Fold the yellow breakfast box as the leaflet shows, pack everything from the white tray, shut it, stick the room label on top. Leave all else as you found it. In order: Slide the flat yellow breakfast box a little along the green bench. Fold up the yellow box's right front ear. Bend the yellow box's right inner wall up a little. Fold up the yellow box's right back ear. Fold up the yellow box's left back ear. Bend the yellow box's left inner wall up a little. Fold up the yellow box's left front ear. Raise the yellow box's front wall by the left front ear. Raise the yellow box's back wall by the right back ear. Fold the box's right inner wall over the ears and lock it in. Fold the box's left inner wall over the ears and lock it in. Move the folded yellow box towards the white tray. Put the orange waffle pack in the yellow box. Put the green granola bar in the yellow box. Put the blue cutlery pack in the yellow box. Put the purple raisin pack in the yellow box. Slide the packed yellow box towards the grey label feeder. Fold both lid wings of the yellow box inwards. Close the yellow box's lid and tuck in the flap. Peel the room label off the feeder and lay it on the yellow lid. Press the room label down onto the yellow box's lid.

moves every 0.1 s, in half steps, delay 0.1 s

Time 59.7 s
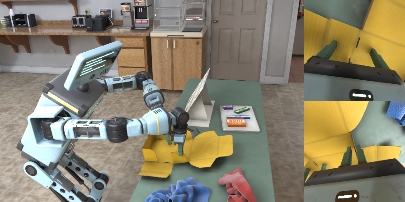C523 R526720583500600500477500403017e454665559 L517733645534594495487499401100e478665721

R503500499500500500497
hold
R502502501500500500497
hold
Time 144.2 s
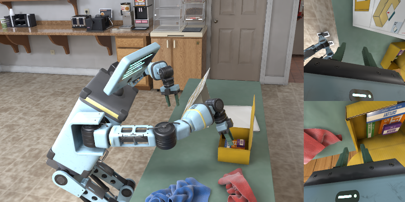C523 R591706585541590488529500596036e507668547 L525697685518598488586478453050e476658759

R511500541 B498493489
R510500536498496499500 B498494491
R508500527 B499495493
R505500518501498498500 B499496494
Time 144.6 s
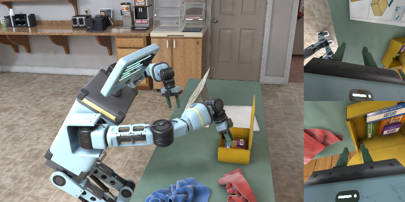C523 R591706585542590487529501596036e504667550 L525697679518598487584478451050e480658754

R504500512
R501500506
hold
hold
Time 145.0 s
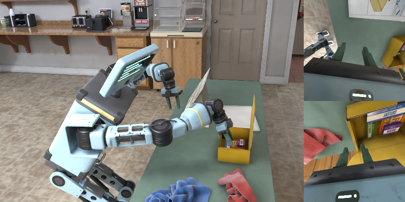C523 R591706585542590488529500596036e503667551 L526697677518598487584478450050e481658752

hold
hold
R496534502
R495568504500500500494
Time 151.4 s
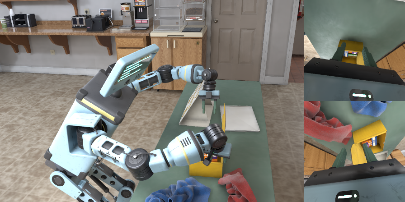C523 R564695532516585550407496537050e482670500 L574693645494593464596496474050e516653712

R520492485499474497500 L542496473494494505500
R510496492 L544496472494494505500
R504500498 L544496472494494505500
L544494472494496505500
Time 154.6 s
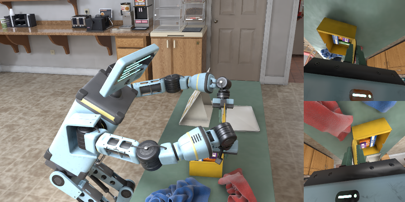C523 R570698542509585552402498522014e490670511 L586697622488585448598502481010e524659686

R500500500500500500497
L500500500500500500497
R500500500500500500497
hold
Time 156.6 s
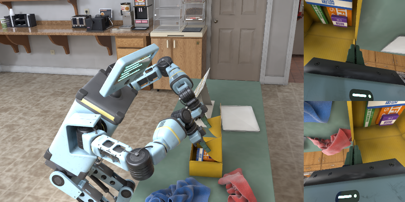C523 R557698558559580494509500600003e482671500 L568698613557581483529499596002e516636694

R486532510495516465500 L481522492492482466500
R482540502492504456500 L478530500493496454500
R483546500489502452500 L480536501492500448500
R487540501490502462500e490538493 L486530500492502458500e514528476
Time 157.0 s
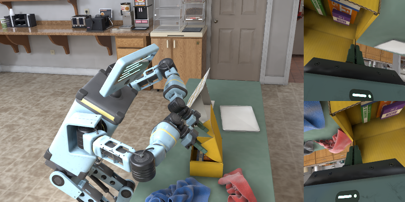C523 R554703561576562482526497597003e483676501 L564702611577563489512502599002e518637688

R493528500491500477500e499508502 L491518499495502475500
R497518505495500487500e509466504 L497510498498500484500
R498518506495500489500e520420516 L497508498499500487500
R499518502495500489500e526384532 L498508499499500487500
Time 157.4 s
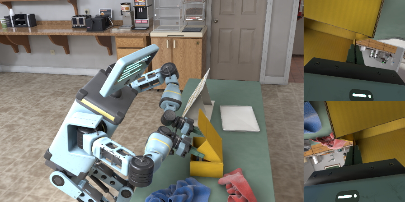C523 R552708562589542480524495597003e482678500 L561708611590542487513504599002e520643683

R497518501495500489500e528372551 L498508499499502487500e504506491
R498514492494502491500e524384560 L499506497498502489500e504514491
R500508490496502495500e512430540 L498502496
R501504491e505474521
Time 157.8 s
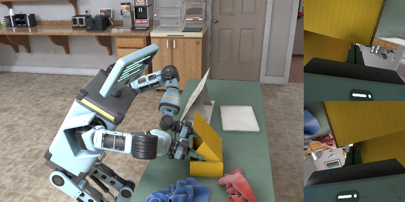C523 R551711563592533480523494597003e487654509 L561710611593533486513504599002e521646681

Re503492507 L499498497
L501498498500500500500
hold
hold
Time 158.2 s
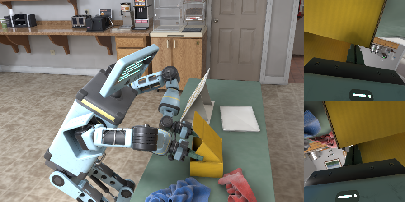C523 R551711562593532480523494597003e487650510 L561710611594532486514504599002e521646680

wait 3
L500498500
hold
hold
R503504495496504502516
hold
R504502498497502501500
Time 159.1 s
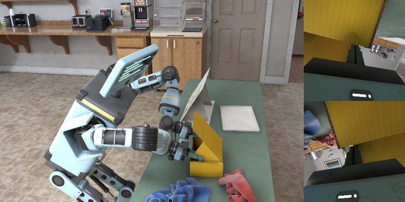C523 R551711562592533480524494597007e487650510 L561710611594532486514504599002e521646680

R503498499
R494494501
R463484508
R436474509497500501506
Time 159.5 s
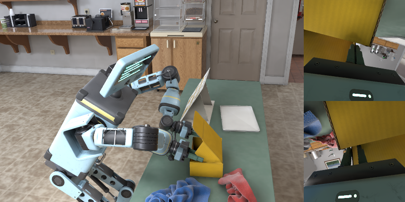C523 R551711562592533479524495597019e487650511 L561709611593533486514504599002e521646681

R437464486493492507500
R454458464485484514536e434462433
R479458457477472523500e408476408
R497460462471462531500e396492405
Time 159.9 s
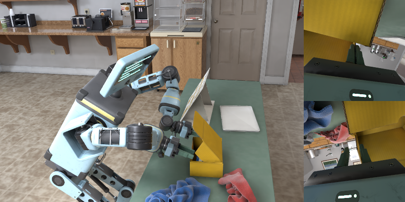C523 R539704560591536482518502598039e480645503 L561709611593533486514504599002e521646681

R503460463469458535500e399498421
R502458465469458532500e411484449
R503458468469458532500
R505458472470460530525
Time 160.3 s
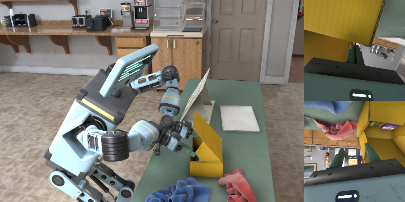C523 R538695551584555498486525596061e459642487 L561709611593533486514504599002e521646681

R517456485470460530500e479466505
R530454499470460530500e516480518
R538452511469458532500e546492529
R542452517466456535500e567498541
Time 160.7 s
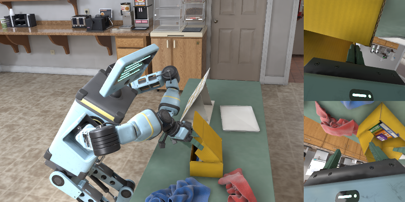C523 R542685547569573506452539579086e453635487 L561709611593533486514504599002e521646680

R545448519465456534500e579502551
R545446519466456532500e584504562
R537456530470460530500e580498574
R528470548476466525500
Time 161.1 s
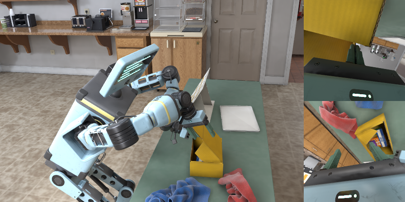C523 R552674551546589504421539548086e470635498 L561709611593533486514504599002e521646681

R518484570480476518500
R510496589485484511500
R506504598487486508500
R504506600490488508500
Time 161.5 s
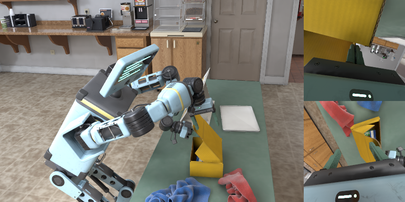C523 R557670565531595498408531525086e483632516 L561709611593533486514504599002e521646681

R503504574493492507500
R501502534
hold
hold
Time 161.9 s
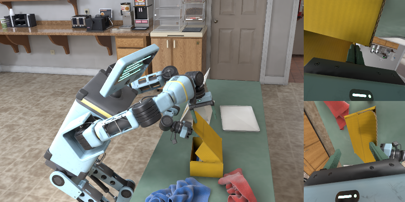C523 R557671581526596494405527518085e489631530 L561709611593533486514504599002e521646681

hold
R497502501
R486514503501498503500
R477528506502498508500
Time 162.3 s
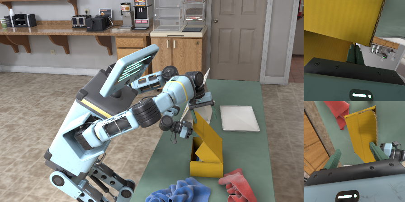C523 R557671580527596495405527518085e489631530 L561709611593533486514504599002e521646681

R474540506504500512500e502510489
R475546505503500514500
R483552503502500516500
R493558500502500516500
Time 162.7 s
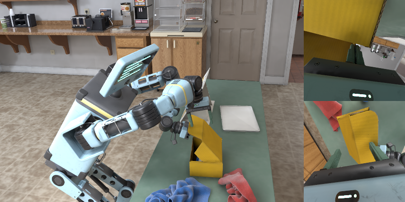C523 R552678582520598497404520518085e489633527 L561709611594531485514504599002e521646680

R503556499502500511500
R511552498502500508489
R514546497501500506500
R517540497501502506472
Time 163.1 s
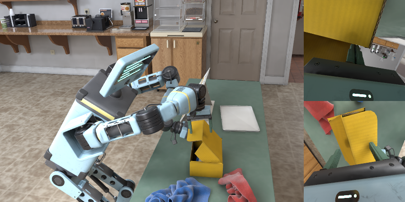C523 R552689582510599498402510518083e492639528 L561710611593533486514504599002e521646680

R514530497
R509522497499500497483
R509524497497500486500
R511526498495500475490
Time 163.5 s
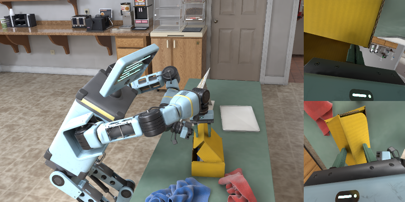C523 R555694581509600499402509518046e494642529 L561710611594533487513504599002e521646680

R512522496494500469489
R511520495495500472500
R508518496497502483500e494494491
R504514498
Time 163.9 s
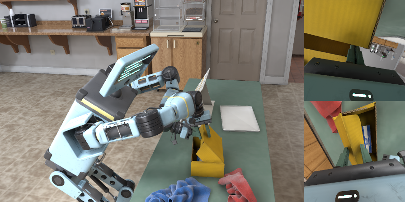C523 R557695581531595495406531517034e491641524 L561710611594532487513503599002e521646680

hold
hold
L498498499498502499514
hold
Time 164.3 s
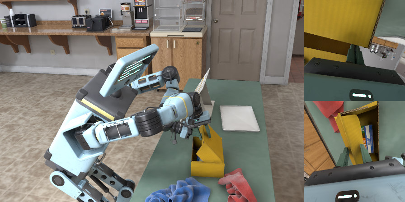C523 R557696581533594494407534517034e491640524 L561710611594533487513504599002e521646680

hold
hold
L486498503
L461488505
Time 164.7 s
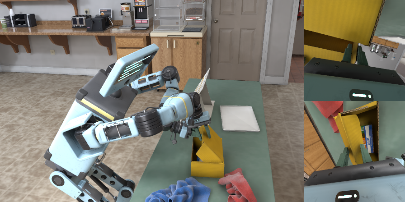C523 R557696581533594494407533517034e491640524 L561709611594532486514504599016e521646680

L440478510500502510500e491474513
L431474516500502524500e485458533
L449472536501504534500e475454568
L484476562502504540500e472478619
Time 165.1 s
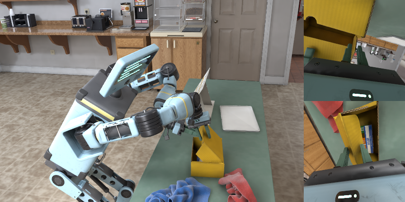C523 R557696581533594494407533517034e491640524 L549705613591540485514505599016e519641684

R501510498499500494500 L515476581501504542508e465506651
R497520501497496483500 L533476586502504543500e459524646
R493526503494496474500 L538476579506512541500e454530624
R490528500494498469500 L536482568511522537500e459530596
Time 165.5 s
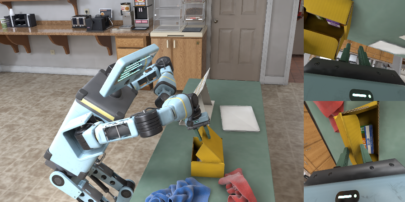C523 R557698581538592494409539515034e490640522 L550699629574565483515508599024e512640712

R488530499494500469500 L531488557516534530496e464518567
R489534498494500469500 L525494549522546525500e472510544
R488534499495500475506 L522498542524554521500
R487532501498500484500 L519500540525558520496
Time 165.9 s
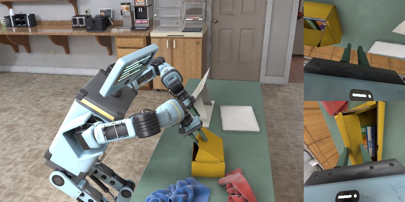C523 R554703582559580491420559512034e489639520 L557696642552582477537502593020e504645728

R486526500501500506512 L515500535525558512500
R484516502505502532500 L508498524526560501500
R482506502508502552519 L503498517524560492500
R475502505511500558500 L503498514522560489500e495496504
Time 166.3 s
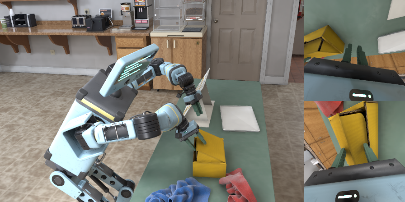C523 R550708582556583491418556513053e489641519 L560696649534591475573491567016e503646730

R477502506510498553513 L503498514522560489500e495496504
R477512506507498546500 L502496516524560490500
R482520505506500538500 L502496516524560490500
R488526504506500531500 L503496514522560489500
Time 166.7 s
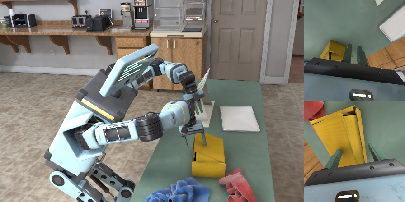C523 R546709583520598497403520515081e491644521 L560695652531592476593476526016e503646731

R492526502503500524500 L502498516522560489500
R496524499502500516500 L502498516523560491500
R497522501500500510500 L503496517523560491500e498494499
R500520500 L504496515522560489500
